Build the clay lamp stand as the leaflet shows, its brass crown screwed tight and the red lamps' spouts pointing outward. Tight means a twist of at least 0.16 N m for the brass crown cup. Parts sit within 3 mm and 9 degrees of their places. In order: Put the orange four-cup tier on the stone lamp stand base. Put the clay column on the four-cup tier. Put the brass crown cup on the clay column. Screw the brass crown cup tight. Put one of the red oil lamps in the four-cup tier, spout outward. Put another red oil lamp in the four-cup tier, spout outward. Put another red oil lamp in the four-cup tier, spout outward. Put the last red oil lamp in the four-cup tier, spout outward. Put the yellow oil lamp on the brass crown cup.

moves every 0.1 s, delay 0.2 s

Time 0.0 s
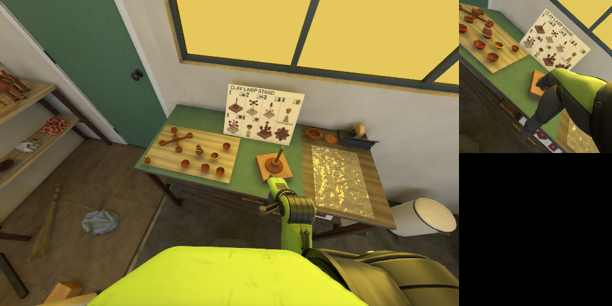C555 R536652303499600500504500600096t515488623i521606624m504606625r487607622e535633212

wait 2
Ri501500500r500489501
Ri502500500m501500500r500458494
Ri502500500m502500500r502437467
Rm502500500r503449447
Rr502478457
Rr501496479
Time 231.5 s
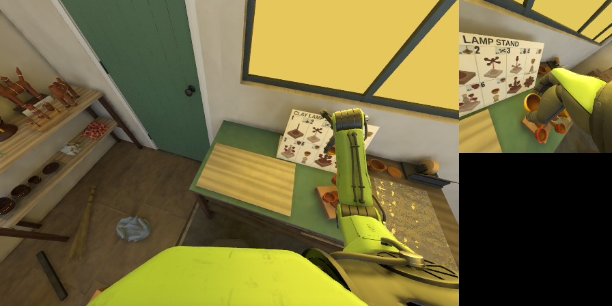C555 R605634345493600498596507529036t515520624i523571625m506571625r490543556e583615273

R499500500 B500500437
B500500448
B500500463
B500500480
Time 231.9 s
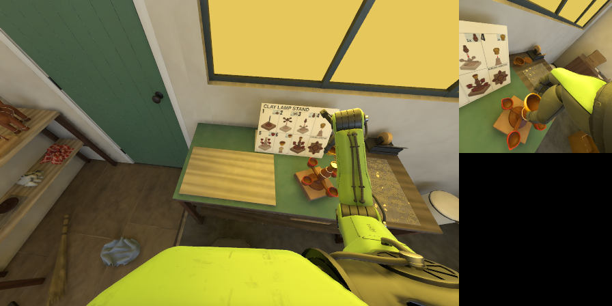C555 R605634345493600498596507529036t515520624i523571625m506571625r490543556e583615273

R499499501
R498499501
hold
hold
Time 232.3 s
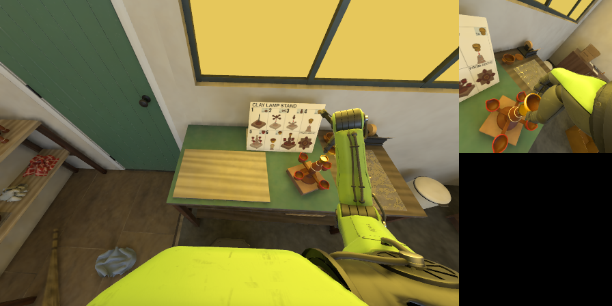C555 R605634345493600498596507529036t515520624i523571625m506571625r490543556e583615271

hold
hold
hold
hold
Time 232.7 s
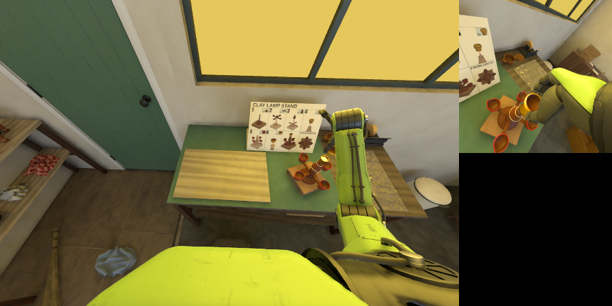C555 R605633345493600498596507529036t515520624i523571625m506571625r490543556e583615271

R500506499501500500500
R501513497502500499500
R501516496502500499500
R501514497
R500511499501500500500
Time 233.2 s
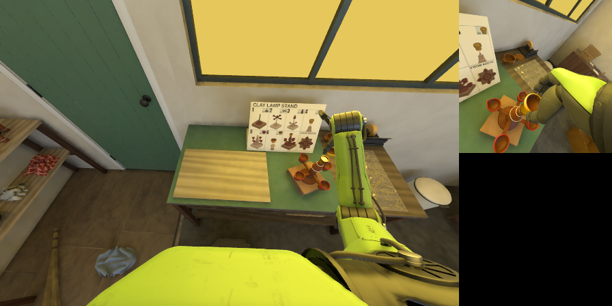C555 R605636344493600499596507529036t515520624i523571625m506571625r490543556e584616269

R499509501
R499506500500499500500
R500504500
R500502500
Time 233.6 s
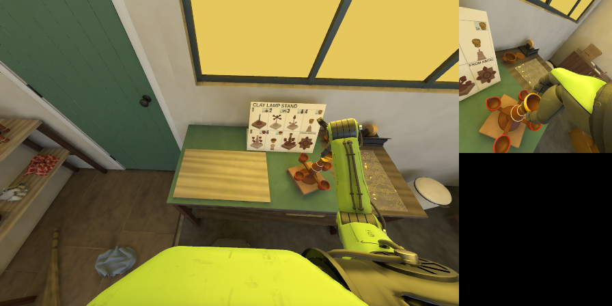C555 R605641344494600501596506529036t515520624i523571625m506571625r490543556e583617266

hold
hold
hold
R500500500
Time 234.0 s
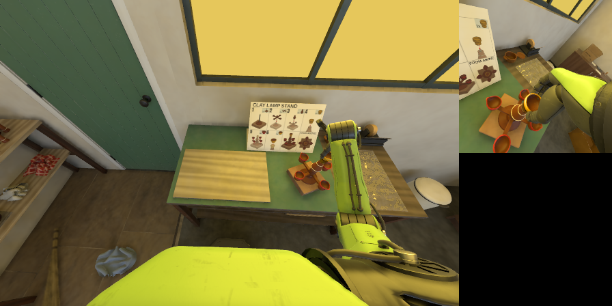C555 R605642344494600500595506530036t515520624i523571625m506571625r490543556e583618266

R501502500
R502503499
R502503499
R501503500
R500503500
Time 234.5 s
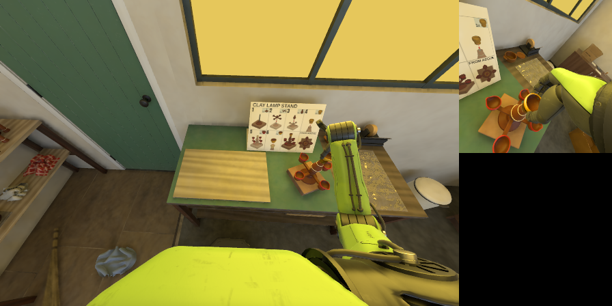C555 R606643344494600500595506530036t515520624i523571625m506571625r490543556e583618265

R499503500
R499502500
hold
hold
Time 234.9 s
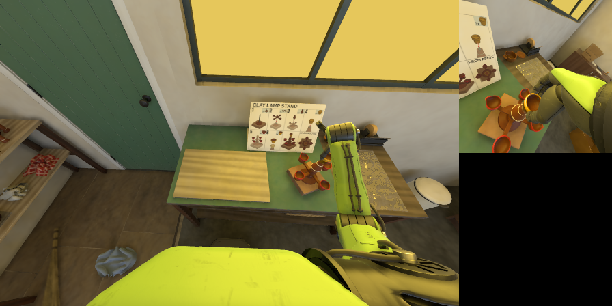C555 R606645344494600500595506530036t515520624i523571625m506571625r490543556e583618265

R500500500
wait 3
Rt500509499i500495499m500496499
Rt500503500i500498500m500499500
Rt500499500i500501500m500501500
Rt500498500i500502500m500502500
Rt500497500i500504500m500503500
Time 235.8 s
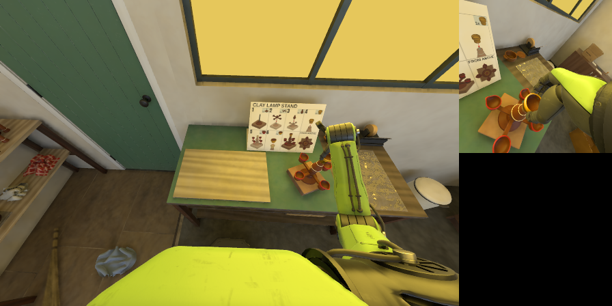C555 R606645344494600500595506530037t515519624i524571625m506571625r490543556e583618265

Rt500496500i500504500m500504500
Rt500489500i500512500m500513500r500498504
Rt500483500i500518500m500519500r500497506
Rt500487500r500498508
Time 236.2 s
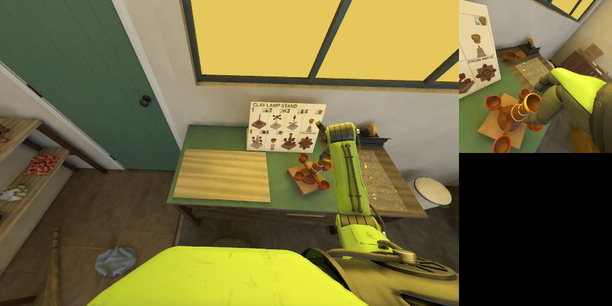C555 R606645344494600500595506530044t515516624i524575626m506574626r490543556e583618265

hold
Rr500500504
hold
R500499500
